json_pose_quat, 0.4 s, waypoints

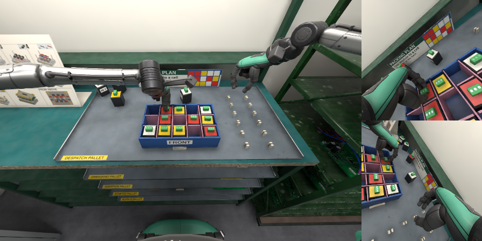R 556 -230 161, 0 0 -100, 76 65 0, 25, tips 15 26 125, 24 67 126, 6 66 126, -10 40 66, -21 40 59. L 529 52 90, 1 -1 -100, -100 -2 -1, 13, tips 15 -32 125, 24 -60 126, 6 -60 126, -10 -41 56, -22 -41 52. Base. Head -1 43. Camera 124 -1 462, 66 -1 -75, -1 -100 0
{"right": {"position": [0.556, -0.230, 0.161], "rotation": [0.002, -0.421, -0.907, 0.001], "gripper": 0.025, "thumb": [0.015, 0.026, 0.125], "index": [0.024, 0.067, 0.126], "middle": [0.006, 0.066, 0.126], "ring": [-0.010, 0.040, 0.066], "little": [-0.021, 0.040, 0.059]}, "left": {"position": [0.529, 0.052, 0.090], "rotation": [0.001, -0.712, 0.702, -0.008], "gripper": 0.013, "thumb": [0.015, -0.032, 0.125], "index": [0.024, -0.060, 0.126], "middle": [0.006, -0.060, 0.126], "ring": [-0.010, -0.041, 0.056], "little": [-0.022, -0.041, 0.052]}, "base": [0.000, 0.000, 0.000], "head": [-0.013, 0.749]}

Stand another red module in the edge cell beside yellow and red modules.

{"right": {"position": [0.556, -0.231, 0.162], "middle": [0.006, 0.067, 0.126], "little": [-0.021, 0.040, 0.060]}, "left": {"position": [0.537, 0.047, 0.135], "rotation": [0.004, -0.682, 0.731, -0.006], "gripper": 0.025, "thumb": [0.015, -0.027, 0.125], "index": [0.024, -0.067, 0.126], "middle": [0.006, -0.066, 0.126], "ring": [-0.010, -0.041, 0.060], "little": [-0.021, -0.040, 0.055]}}
